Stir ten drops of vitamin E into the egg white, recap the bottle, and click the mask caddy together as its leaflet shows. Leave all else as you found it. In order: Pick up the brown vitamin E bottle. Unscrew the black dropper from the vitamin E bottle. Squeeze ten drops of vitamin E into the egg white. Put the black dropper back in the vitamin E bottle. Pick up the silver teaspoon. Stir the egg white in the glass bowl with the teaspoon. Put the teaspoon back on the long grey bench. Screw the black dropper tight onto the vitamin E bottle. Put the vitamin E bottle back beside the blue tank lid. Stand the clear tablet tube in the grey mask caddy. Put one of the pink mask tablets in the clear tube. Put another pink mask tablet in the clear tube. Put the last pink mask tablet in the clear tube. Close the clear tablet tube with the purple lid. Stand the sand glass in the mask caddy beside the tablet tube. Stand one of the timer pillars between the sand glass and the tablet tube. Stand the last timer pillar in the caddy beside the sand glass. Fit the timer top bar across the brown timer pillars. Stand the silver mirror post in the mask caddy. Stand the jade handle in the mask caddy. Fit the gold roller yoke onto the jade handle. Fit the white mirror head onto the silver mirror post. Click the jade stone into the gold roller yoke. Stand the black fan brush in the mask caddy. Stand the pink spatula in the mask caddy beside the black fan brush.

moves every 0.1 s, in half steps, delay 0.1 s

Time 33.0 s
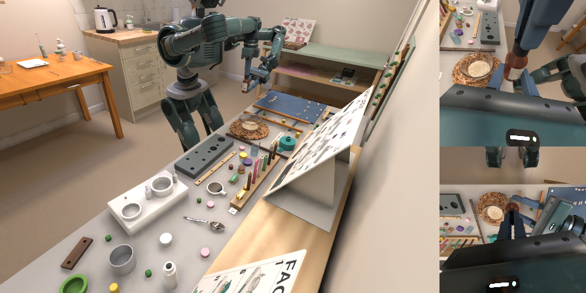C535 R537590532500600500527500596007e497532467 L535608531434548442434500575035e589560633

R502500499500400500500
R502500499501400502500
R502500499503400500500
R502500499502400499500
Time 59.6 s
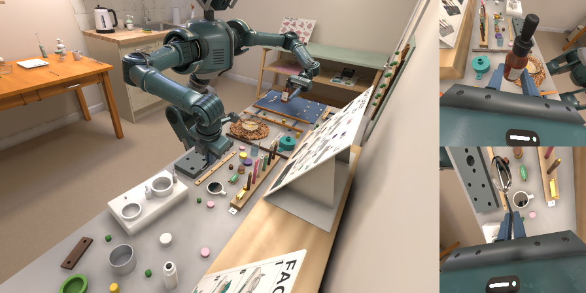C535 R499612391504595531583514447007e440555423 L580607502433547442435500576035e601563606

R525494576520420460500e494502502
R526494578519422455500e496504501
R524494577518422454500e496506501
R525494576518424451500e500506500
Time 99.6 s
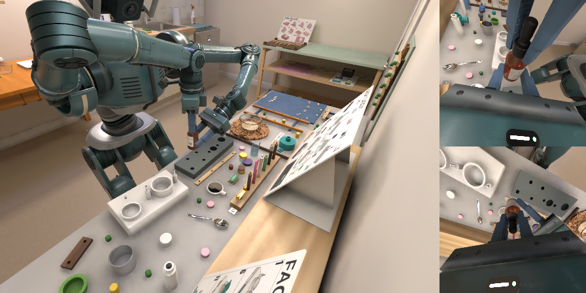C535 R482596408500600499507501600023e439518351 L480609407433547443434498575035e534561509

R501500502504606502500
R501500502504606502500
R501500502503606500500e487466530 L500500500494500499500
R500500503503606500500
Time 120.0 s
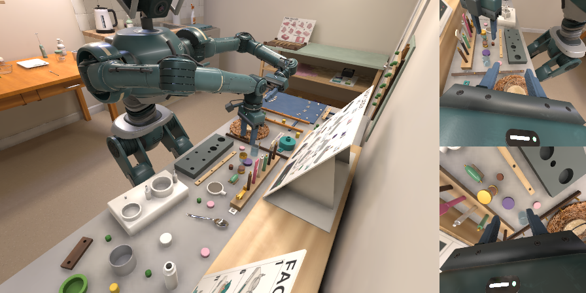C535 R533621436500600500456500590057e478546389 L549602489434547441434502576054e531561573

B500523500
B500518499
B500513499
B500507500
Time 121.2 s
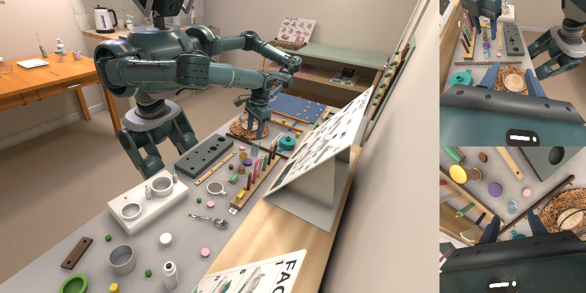C535 R540622446500600500456500590057e485547399 L556602499434547442435502576054e538561583

R500552497
R500546500
R500532500
R500516500
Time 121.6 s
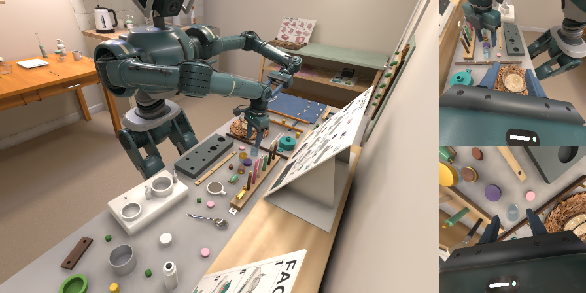C535 R541632445500600500456500590057e486552400 L556602499434547442435502576054e538561583

R500504500
hold
hold
hold
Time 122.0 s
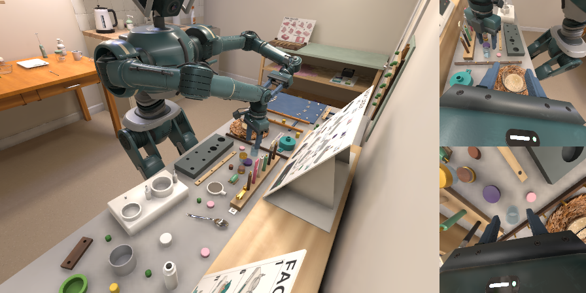C535 R540634445500600500456500590057e487554400 L556602499434547442435502576054e538561583

R507504502500500500490
R515510504
R516524505501500502500
R512534503
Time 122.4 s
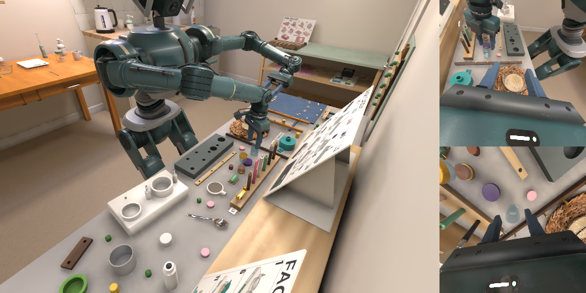C535 R542635446500600500456500590046e487555401 L556602499434547442435502576054e538561583

R504532502
R500524500
R500512500
hold
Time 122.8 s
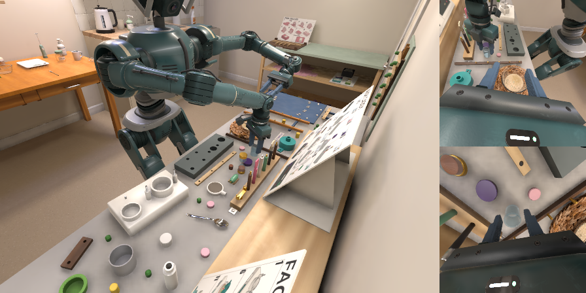C535 R544642446499600500456500590047e488559403 L556602499434547442435502576054e538561583

hold
R500500500500500500460
R500500500500500500460
R500500500500500500460
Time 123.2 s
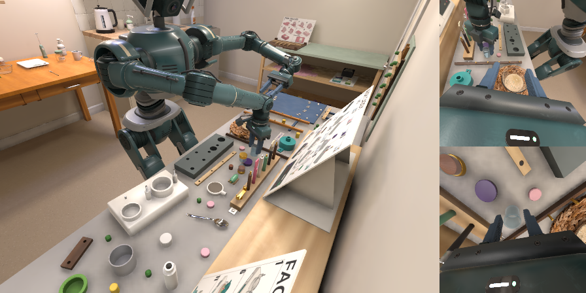C535 R544642446500600500456500590040e489560403 L556602499434547442435502576054e538561583

hold
hold
hold
R500486500
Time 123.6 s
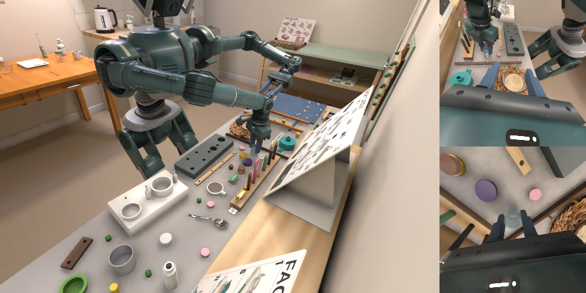C535 R544642446500600500456500590033e489560403 L556602499434547442435502576054e538561583

R500466500
R496440501
R486424505
R457436520
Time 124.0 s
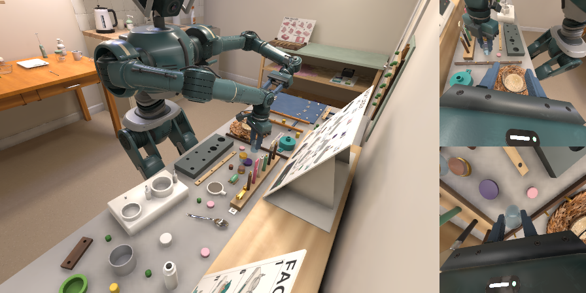C535 R543635447500600500456500590033e488555402 L556602499434547442435502576054e538561583

R427460533
R413478538
R410488540501502502500e487466490
R409490542
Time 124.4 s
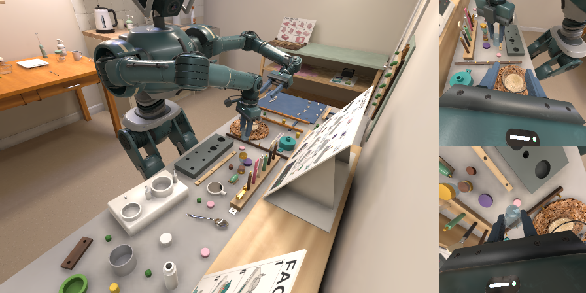C535 R529625453500600500456500590033e484546398 L556602499434547442435502576054e538561583

R410492540
R419498536
R435504530500500500500
R459516519
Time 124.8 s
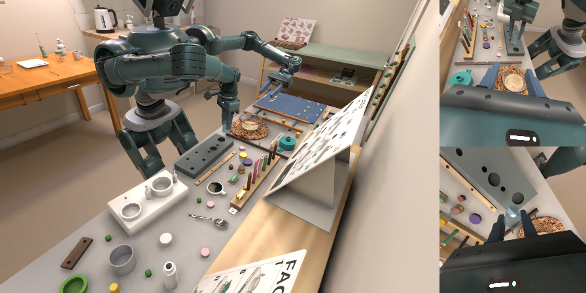C535 R510623462500600500457499590033e483540397 L556602499434547442435502576054e538561583

R483524508
R497518502
hold
hold
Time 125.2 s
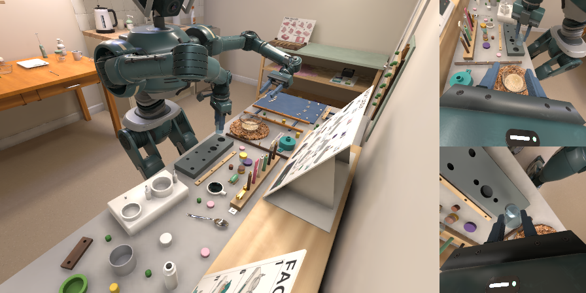C535 R505627464499600500457499590033e484541399 L556602499434547442435502576054e538561583

hold
hold
R509516498
R515530496
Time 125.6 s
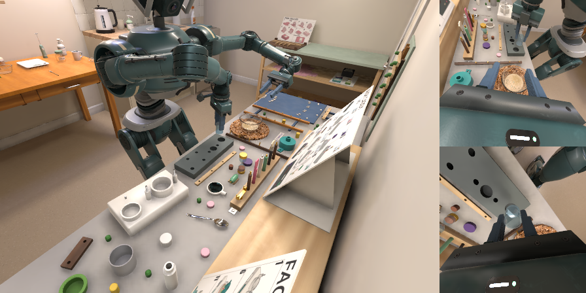C535 R505627464500600500457499590033e484541399 L556602499434547442435502576054e538561583

R513534498
R509532498
R504518499
hold
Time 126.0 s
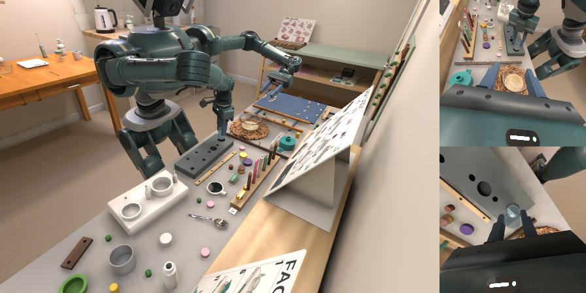C535 R508634464499600500457499590033e485545400 L556602499434547442435502576054e538561583

R499500498
hold
R500500500
R500504500
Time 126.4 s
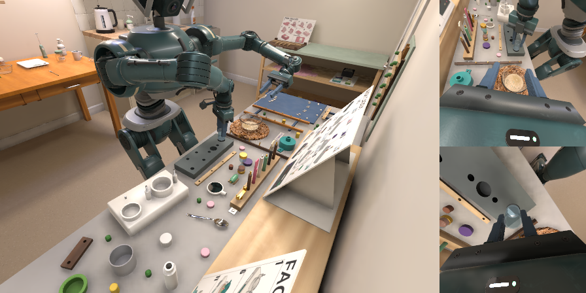C535 R507635463500600500457499590033e485546400 L556602499434547442435502576054e538561583

R500510500
R500512500
R501510502
R501510502
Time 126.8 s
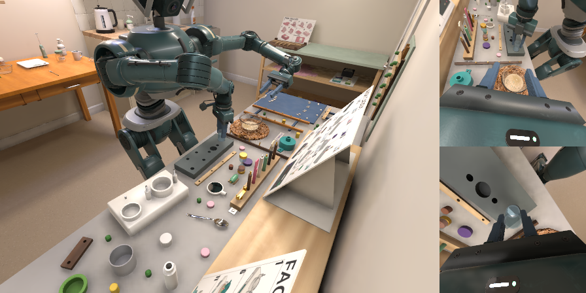C535 R508636463500600500457500590033e486547400 L556602499434547442435502576054e538561583

R500512500
R499512498
R500512500
R500512500
